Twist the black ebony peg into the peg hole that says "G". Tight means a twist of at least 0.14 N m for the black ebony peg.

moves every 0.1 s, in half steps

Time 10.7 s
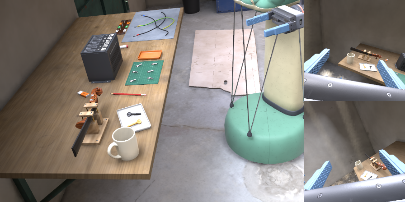C535 R469585619460507409412524540110e459634777 L561619500403507477478508597110e674713564

R504498498 L503500500500500500460
L499500502500500500460
R504498501 L490504503500500497460
R504498498 L476510504501500493460
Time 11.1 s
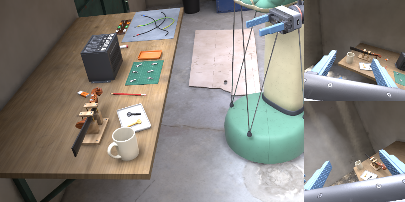C535 R469585620460507409412525540110e459634778 L558620501403509477478508597070e673713564

L460516507500500490460
L439524511501500486474
L421532517503500480500
R503498502 L412536523502500474500
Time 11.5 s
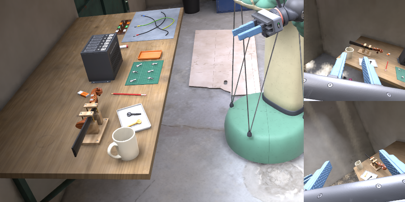C535 R469585619460507409412525540110e459634777 L544625504405521477479510597036e669709557

L405540525502502471500
L403542524502502468500e441462432
R504498498 L403546524503502467500e430462433
L404546522504502468500e424460439
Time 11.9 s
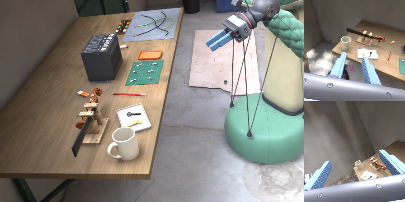C535 R469585620460507409412525540110e459634778 L522635509412542479483513598036e658702543

L406546523504504468500e416460442
L405548525504504465500e405460449
L405550525504504465500e398462459
L406550523504504465500e392464467
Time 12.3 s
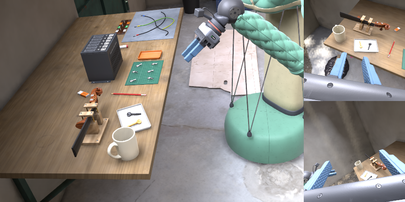C535 R469585620460507409412525540110e459634777 L501645514425563482488514598036e640694533

L409554523504504465500e389468477
L410554524504504465500e384470486
L410554524505504464500e382470495
L414556522504506465500e385470502
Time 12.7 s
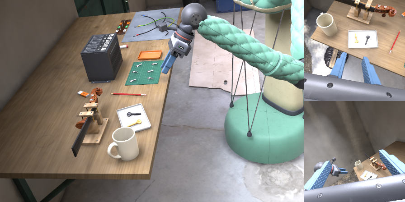C535 R469585620460507409412525540110e459634777 L481657519443581487495513599036e617688530

L417556522506506466500e399454490
L416562524507506465500e405438479
L420562519505504464500e409428478
L421568520506506466500e401436494
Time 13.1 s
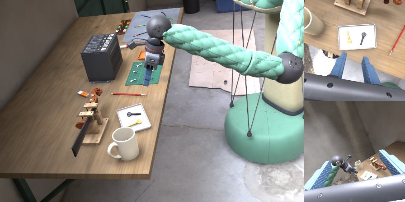C535 R469585620460507409412525540110e459634777 L463671524466594492501509600036e598676526

L425568518507506468500e404440504
L430574519507506468500e399452520
L438576515506504469500
L451576515506504472500
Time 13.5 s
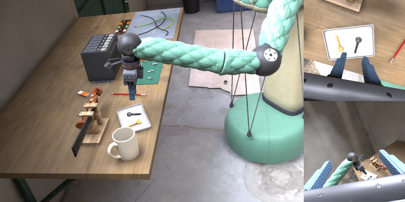C535 R469585620460507409412525540110e459634777 L448688528490599497507503600036e579666530

L463570512506504476500
L477558507504504485500
L486550505502502494500
L494536501501500498500
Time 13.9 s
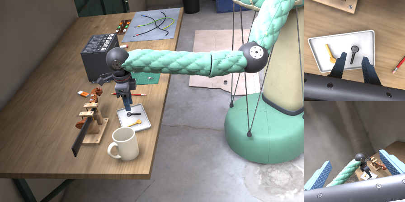C535 R469585620460507409412525540110e459634777 L443700529500600500509500600036e569665536

L500526500
R504498498 L501514498
hold
hold
L503498500
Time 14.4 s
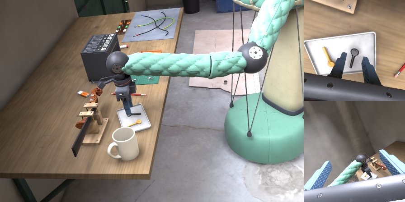C535 R469585620460507409412525540110e459634777 L443703529500600500509500600036e568666537

hold
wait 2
L506496499
hold
hold
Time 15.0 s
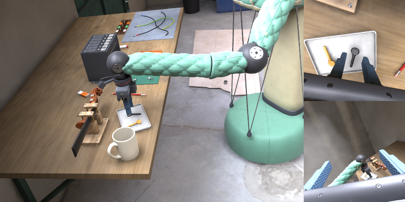C535 R469585620460507409412525540110e459634777 L443702529500600500509500600036e569666536

L503498500
hold
L503500500
L503504500e487506513
L503510500
L502518501
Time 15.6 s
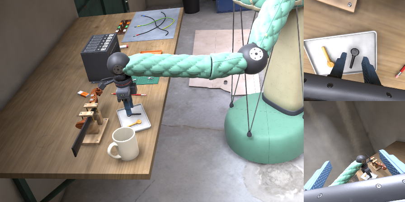C535 R469585620460507409412525540110e458634777 L443704529500600500509500600036e569667537

L501522498
L501520498
L503516500
L503512500499502502500
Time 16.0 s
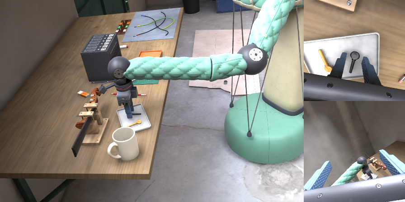C535 R469585620460507409412525540110e458634777 L443709529500600500509500600036e569668538

L503508500
hold
hold
hold
L503498500500500500464
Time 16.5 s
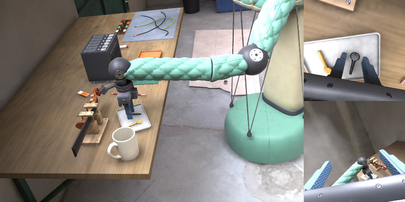C535 R469585620460507409412525540110e458634777 L443709529500600500510500600036e569669538

hold
hold
hold
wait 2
L501490498
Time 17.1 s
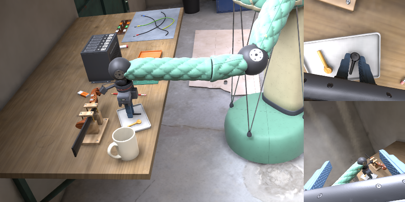C535 R469585620460507409412525540110e458634777 L443709529500600500510500600020e569669538

L500480500
L497464500499498504500
L496454499499498512500
L490444500500498520500
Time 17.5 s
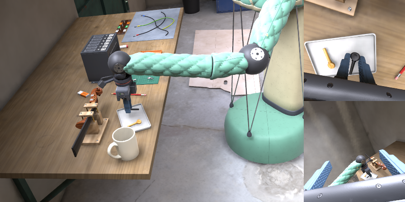C535 R469585620460507409412525540110e458634777 L442701529494600499509502600020e570667536

L484438501501498528500e514506495
L479440501500498536500e516514499
L476446502499496537500
L476452502500496536500
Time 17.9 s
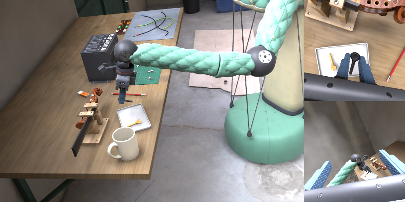C535 R469585620460507409412525540110e459634777 L437689530470595498506504600020e575669534

L473458502500498536500
L473462502499498537500
L473464502501498538500
L474468500501498538500
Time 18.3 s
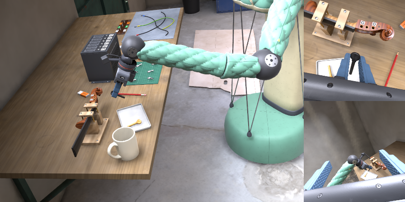C535 R469585620460507409412525540110e459634777 L431681530446584498503504600020e580674534

L473468499501496538500
L473472502501496538500
L473472502502498537500e506534525
L473476502500498536500
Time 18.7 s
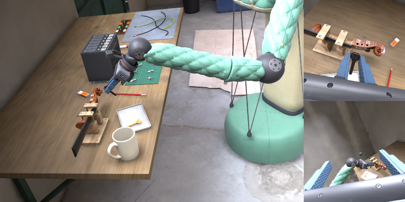C535 R469585620460507409412525540110e459634777 L424676530426567497500504600020e584680537

L472478504502498537500
L473480502502498537500
L474484500501498538500
L474486500501498538500
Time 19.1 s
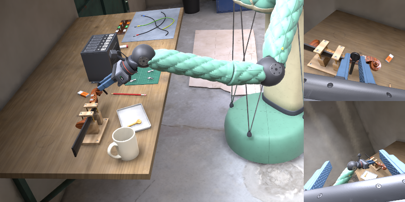C535 R469585620460507409412525540110e459634777 L418672531411545497498503600020e587687542

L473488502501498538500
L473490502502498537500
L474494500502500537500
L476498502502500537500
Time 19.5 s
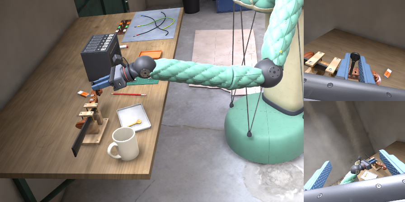C535 R469585620460507409412525540110e459634777 L412670531402520497497501600020e587693548

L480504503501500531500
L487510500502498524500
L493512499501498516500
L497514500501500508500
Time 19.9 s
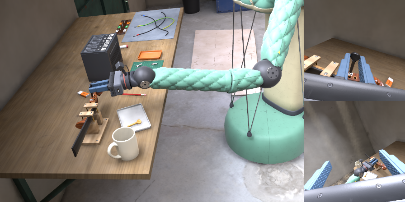C535 R469585620460507409412525540110e459634777 L409673532400504496496499600020e587695551

L500510500
hold
hold
hold
L503500500500500497500
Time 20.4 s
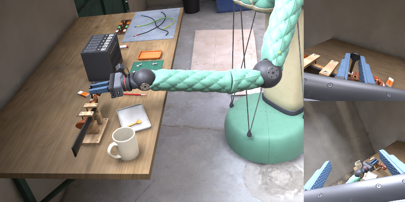C535 R469585620460507409412525540110e459634777 L408674532400504496496499600020e587695550

L506500499499500494500
L504500501500500487500
L503502500499500484500
L503500500500500487500
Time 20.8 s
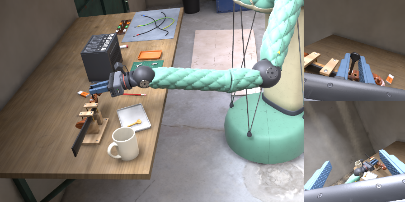C535 R469585620460507409412525540110e459634777 L409675532401512496496500600020e586695551

L503500500500500490500
L503500500
hold
hold
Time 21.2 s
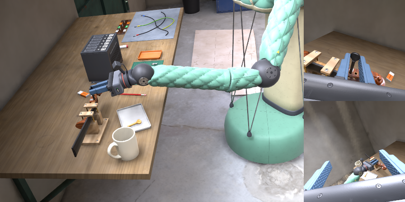C535 R469585620460507409412525540110e459634777 L409675532401516496496500600020e585694551

hold
hold
L503502500502500501500
L503504500
L503506500
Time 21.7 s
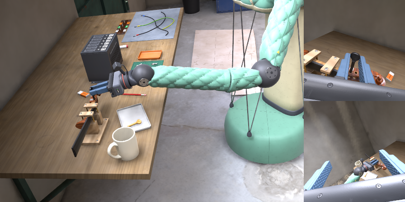C535 R469585620460507409412525540110e459634777 L409676532401516496496499600020e585695551

L501504498
L501504498
L503500500
hold
hold
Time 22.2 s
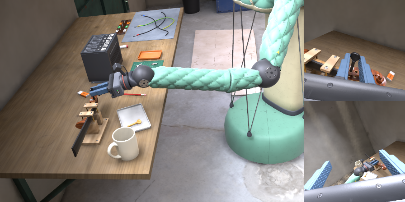C535 R469585620460507409412525540110e459634777 L409677532401516496496500600020e585695551

L503504500
L503510500
L503514500
L504512498
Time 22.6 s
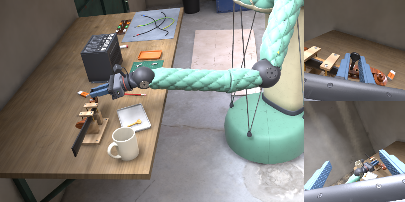C535 R469585620460507409412525540110e459634777 L409679532401516496496500600020e586695552

L504510498
L503506500500500503500
L503506500
L503504500
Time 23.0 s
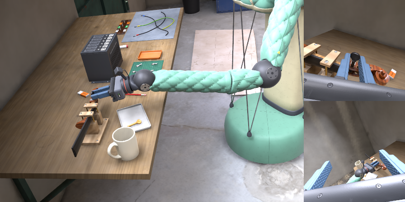C535 R469585620460507409412525540110e459634777 L409681532401515496496499600020e586696552

hold
hold
L503500500500500500516
hold
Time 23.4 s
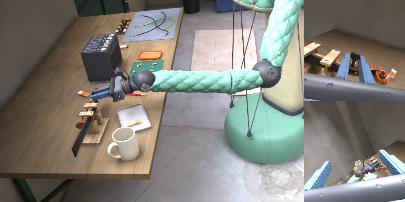C535 R469585620460507409412525540110e459634777 L409681532401515496496499600028e586696552

hold
hold
L503496500501500496500
L503496500500500490500
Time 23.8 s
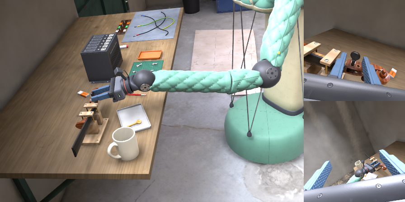C535 R469585620460507409412525540110e459634777 L409682532402517496496499600036e586696552

L503496500501498483500
L504496498501496473500
L504496498501494466500
L504496498503488464500
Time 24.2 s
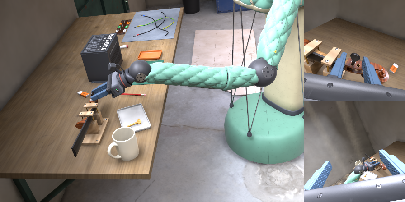C535 R469585620460507409412525540110e459634777 L409681531407537493493500600036e582694553

L506496499504484465500
L504496501506480466500
L504496498504476468500
L503494500505474471500e446470511
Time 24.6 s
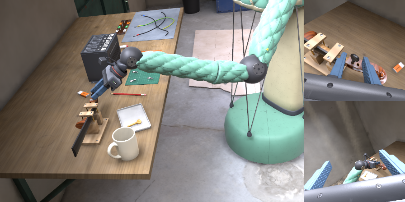C535 R469585620460507409412525540110e458634777 L409681532420558482477500597036e574690555

L503496500507472475500e455456490
L501494498507468478500e460444474
L502496497507466481500e460436469
L504498498508466483500e462438473
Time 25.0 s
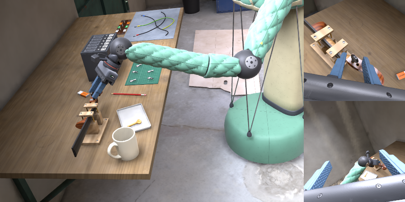C535 R469585620460507409412525540110e458634777 L409681531436570468455500589036e567680550

L503496500508466486500e459436478
L503496500507464488500e456434481
L502496497507464491500e455434486
L502496497507464491500e456436491
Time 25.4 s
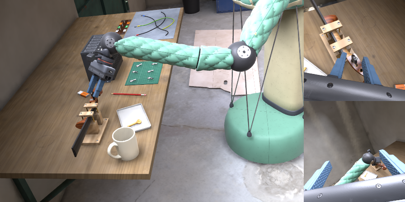C535 R469585620460507409412525540110e458634777 L409680531452576457433500574036e560667545

L504496498508464493500e455436496
L503496500506462495500e454436500
L504496498506462495500e454436505
L504498498506462495500e450436509
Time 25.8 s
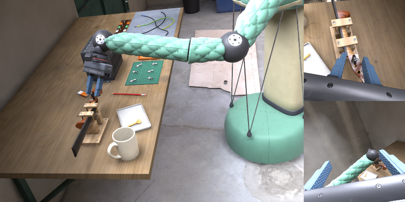C535 R469585620460507409412525540110e458634777 L409680531468580449415500553036e553655543

L504496498505464496500e452438513
L504496498504464498500e453448522
L506496499503470500500e459462524
L504496501503478500500e464470523
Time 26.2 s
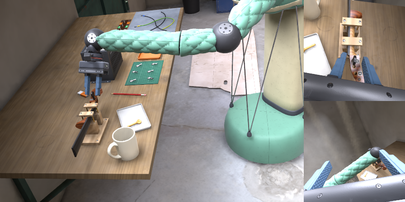C535 R469585620460507409412525540110e458634777 L410680531482582445405500532036e546644544

L503498500501486498500
hold
hold
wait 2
L503498500502500501492
